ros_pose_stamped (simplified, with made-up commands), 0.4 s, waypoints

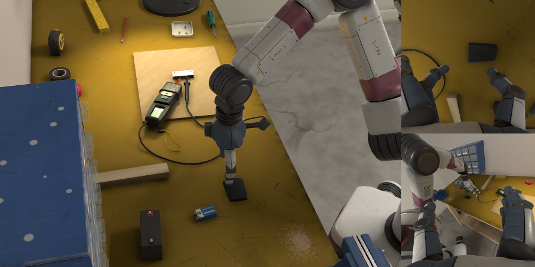R 456 -31 362, 10 97 -23, 97 -15 -18, 126, tips 0 -75 145, 23 74 147, 0 74 147, -23 74 147. L 471 418 56, 0 0 -100, -63 77 0, 74, tips 0 47 145, 23 -102 129, 0 -45 147, -23 -102 129. Camera 16 1252 982, 40 -64 -66, -84 -54 1
right_pose: {position: {x: 0.4556, y: -0.0306, z: 0.3620}, orientation: {x: -0.631, y: -0.467, z: -0.420, w: 0.455}}
right_gripper: {position: 0.1261}
right_thumb: {thumb_x: 0.0000, thumb_y: -0.0753, thumb_z: 0.1451}
right_index: {index_x: 0.0230, index_y: 0.0736, index_z: 0.1467}
right_middle: {middle_x: 0.0000, middle_y: 0.0736, middle_z: 0.1467}
right_ring: {ring_x: -0.0230, ring_y: 0.0736, ring_z: 0.1467}
left_pose: {position: {x: 0.4705, y: 0.4180, z: 0.0565}, orientation: {x: 0.337, y: -0.942, z: -0.002, w: 0.000}}
left_gripper: {position: 0.0739}
left_thumb: {thumb_x: 0.0000, thumb_y: 0.0466, thumb_z: 0.1450}
left_index: {index_x: 0.0230, index_y: -0.1025, index_z: 0.1290}
left_middle: {middle_x: 0.0000, middle_y: -0.0449, middle_z: 0.1468}
left_ring: {ring_x: -0.0230, ring_y: -0.1022, ring_z: 0.1289}

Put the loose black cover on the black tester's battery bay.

right_pose: {position: {x: 0.4555, y: -0.0304, z: 0.3619}, orientation: {x: -0.631, y: -0.467, z: -0.420, w: 0.455}}
left_pose: {position: {x: 0.4410, y: 0.4272, z: 0.0414}, orientation: {x: 0.355, y: -0.935, z: 0.000, w: -0.002}}
left_gripper: {position: 0.0749}
left_thumb: {thumb_x: 0.0000, thumb_y: 0.0474, thumb_z: 0.1449}
left_index: {index_x: 0.0230, index_y: -0.1031, index_z: 0.1295}
left_middle: {middle_x: 0.0000, middle_y: -0.0455, middle_z: 0.1468}
left_ring: {ring_x: -0.0230, ring_y: -0.1023, ring_z: 0.1288}
